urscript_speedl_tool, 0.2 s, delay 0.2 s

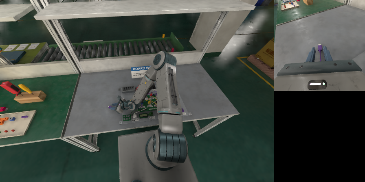R -201 764 425, -81 54 24, 28 0 96, 27. Base. Camera 802, 0 79 61, 100 0 0

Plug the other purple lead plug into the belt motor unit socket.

speedl(in_tool([-0.020, 0.005, 0.037, 0.00, 0.00, 0.00]), a=5)
rq_move(192)
set_base([0.000, 0.000, 0.00])
